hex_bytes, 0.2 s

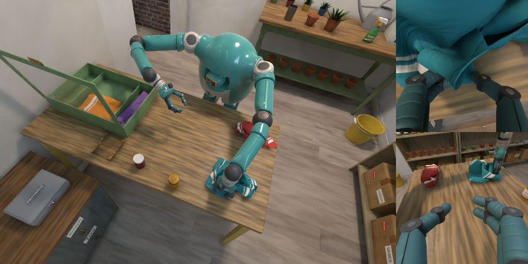R -10 828 749, 76 46 -46, -52 1 -85, 36, tips 0 -27 146, 12 26 147, -12 26 147. L 218 1003 348, 0 100 0, 76 0 -65, 24, tips 0 22 145, 12 -19 146, -12 -20 146. Base. Camera 1021, 8 81 58, 100 -9 0

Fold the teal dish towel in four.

800800800800800800B768008008008008008008008008008047F57FD800800800F328007737CD80086A7D98008687D9800800800
